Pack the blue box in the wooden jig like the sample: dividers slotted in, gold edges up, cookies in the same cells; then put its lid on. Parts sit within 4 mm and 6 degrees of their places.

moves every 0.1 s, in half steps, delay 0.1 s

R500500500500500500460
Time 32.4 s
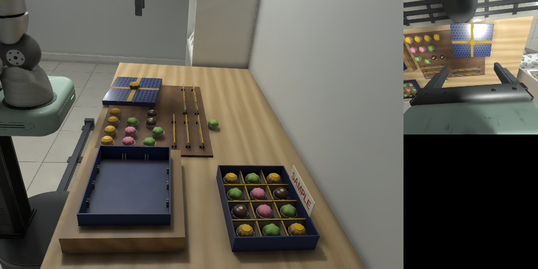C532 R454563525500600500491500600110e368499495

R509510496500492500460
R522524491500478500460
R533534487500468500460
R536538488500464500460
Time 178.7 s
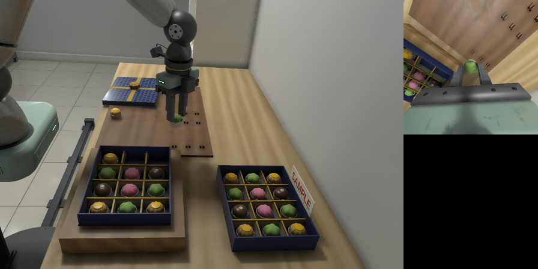C532 R488611432500600500564500577033e411509451

R433500415e462480465
R433502415500500500500
R438508419
R448516430
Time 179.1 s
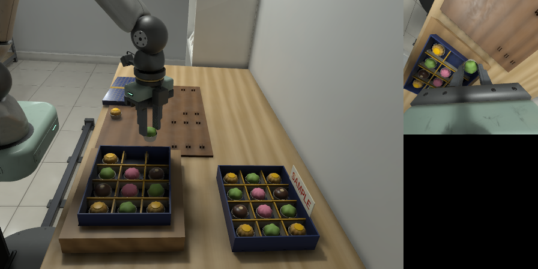C532 R475612415500600500564499577033e404506445

R464528454
R485538478
R497542497
R500538500
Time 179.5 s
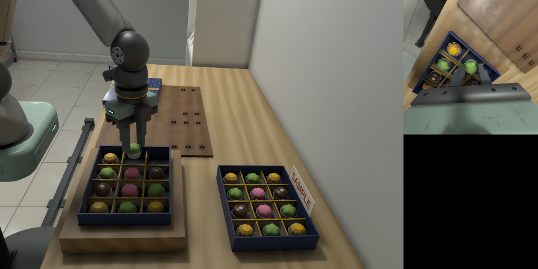C532 R469620407500600500563500577033e406506441

R500530500
R500524500
R501514502
hold
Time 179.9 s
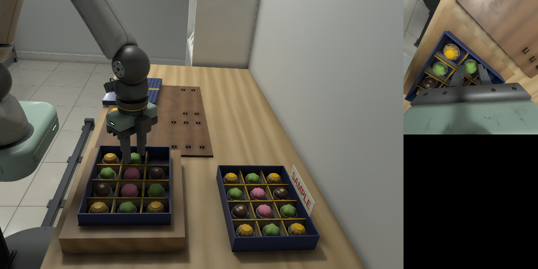C532 R469625407500600500564500577033e409507442

hold
R500500500500500500503
hold
hold
R501490497
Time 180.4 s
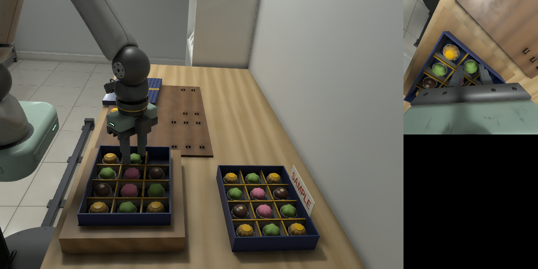C532 R469625407500600500564500577036e409507442

R500480496
R500468494
R499460498
R489464526
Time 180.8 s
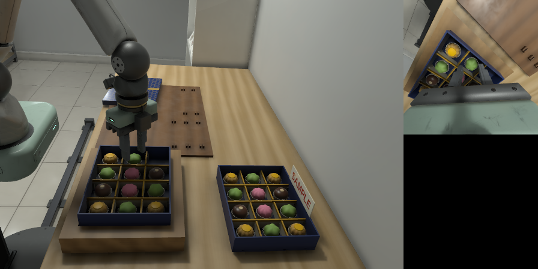C532 R469619406500600500564500577036e405506441

R478474558
R468486582
R464494592
R461498597
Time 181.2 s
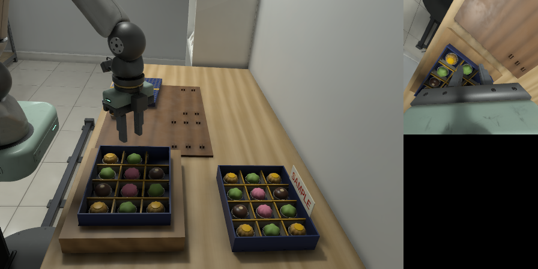C532 R463615420500600500564500577036e392502441

R461500597
R461500595
R461500597
R463500597
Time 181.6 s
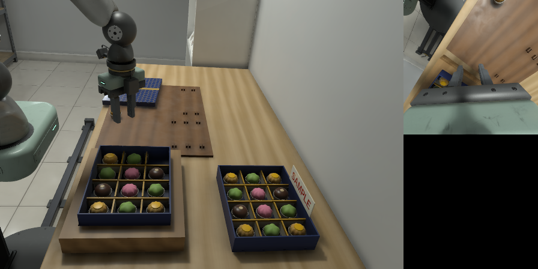C532 R456614438500600500564500577036e384500440

R463502597
R461506595
R463514595
R467530584
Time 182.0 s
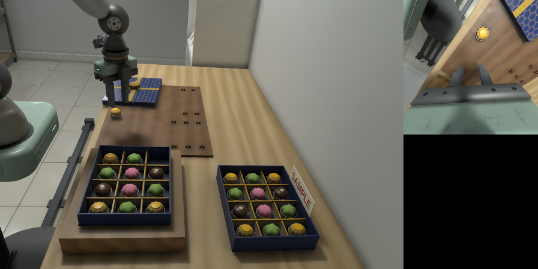C532 R447615463500600500564500577036e380500441

R471546572
R482548546
R493542520
R498524505
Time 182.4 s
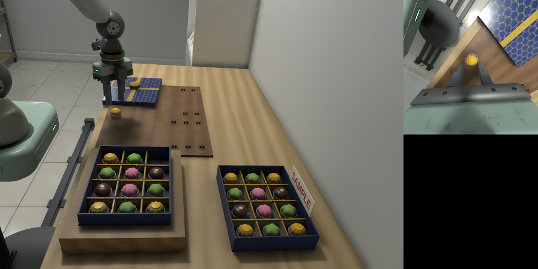C532 R441625476500600500564500577036e386501449

hold
hold
hold
R500518500500500500509
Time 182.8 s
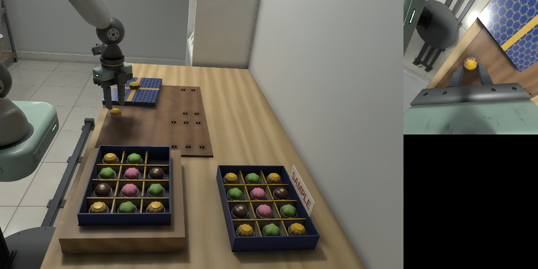C532 R441627476500600500564500577036e386501449

R500534500
R500534500
R499522498
R500512500
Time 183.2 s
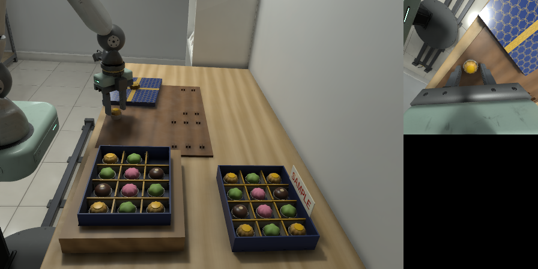C532 R441632476500600500564500577045e390502453

R500504500
hold
hold
R500500500500500500497
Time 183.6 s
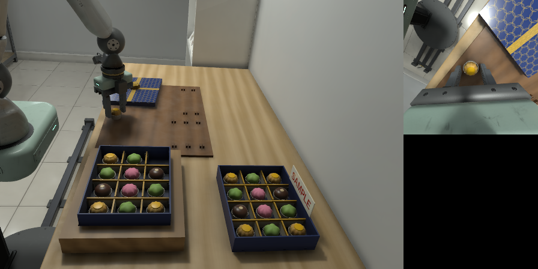C532 R441634476500600500564500577045e391503454

hold
R500500500500500500497
hold
R500500500500500500497
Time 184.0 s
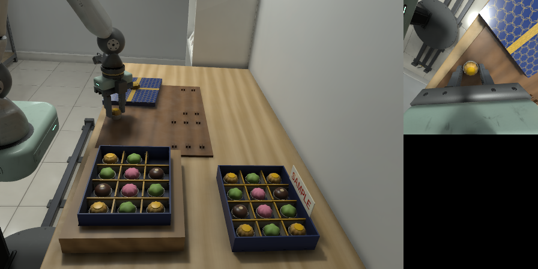C532 R441634476500600500564500577040e391503454

hold
R500500500500500500497
hold
R500498500
R500488500500500500497
R500474500
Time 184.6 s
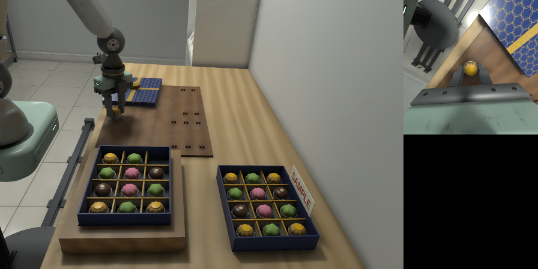C532 R441633476500600500564500577034e390503453

R500458500
R501444497
R510434483500500500497
R523434465
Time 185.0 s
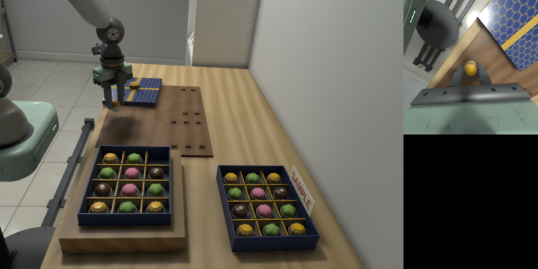C532 R442623475500600500564500577033e383500445

R535452443
R546472426
R553488416
R554496414
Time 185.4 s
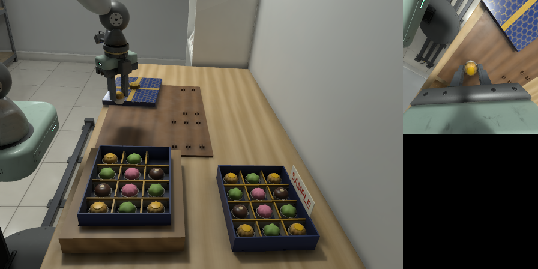C532 R450613462500600501564500577032e382500441

R552500415500500500497
R552500415
R554500414e543510517
R554500414
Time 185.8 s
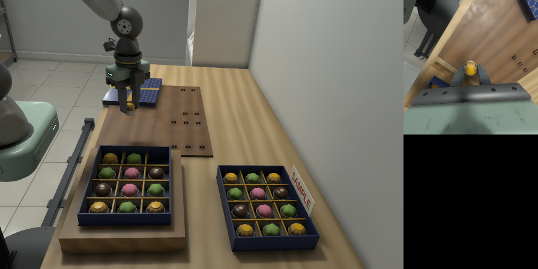C532 R460613445500600501564500577031e387501442

R553500416
R553502412
R552504415
R551506417
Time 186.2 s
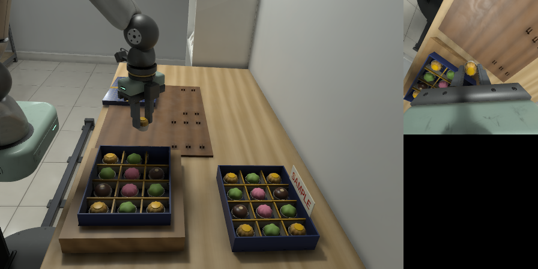C532 R473613423499600501564500577030e403505445

R546512426
R536522440
R521532466
R507540491
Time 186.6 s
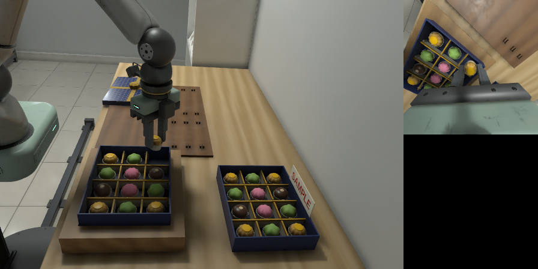C532 R482617408499600501564500577030e415511443

R500540500
R500536500
R500526500
R498518501
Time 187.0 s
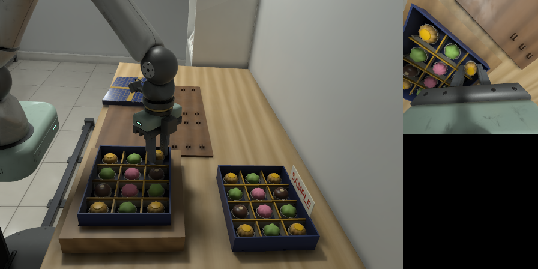C532 R483625408500600501564500577030e419513443

R498510501
hold
hold
hold
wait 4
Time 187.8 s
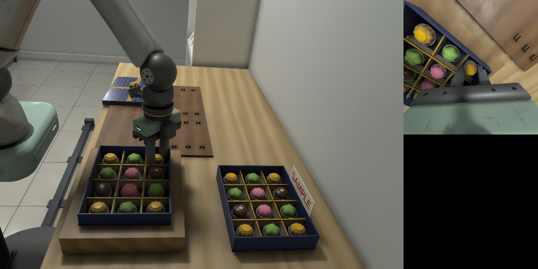C532 R482627408500600501564500577030e420513443

R500500500500502500507
hold
hold
R500500500
R500494500
